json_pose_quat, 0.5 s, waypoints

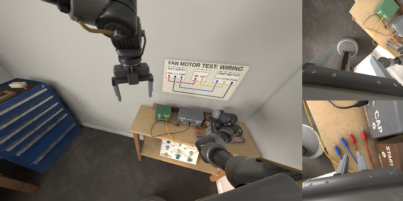R 465 -547 67, 18 19 -96, 84 -54 5, 24. L 457 -27 525, 0 0 -100, 0 -100 0, 110. Camera 133 -19 771, 74 -17 -65, -22 -98 0
{"right": {"position": [0.465, -0.547, 0.067], "rotation": [0.042, -0.869, -0.476, -0.126], "gripper": 0.024}, "left": {"position": [0.457, -0.027, 0.525], "rotation": [0.001, -1.000, 0.000, 0.000], "gripper": 0.110}}

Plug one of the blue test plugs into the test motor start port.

{"right": {"position": [0.472, -0.501, 0.053], "rotation": [0.080, -0.784, -0.607, -0.104]}, "left": {"position": [0.457, -0.026, 0.525]}}
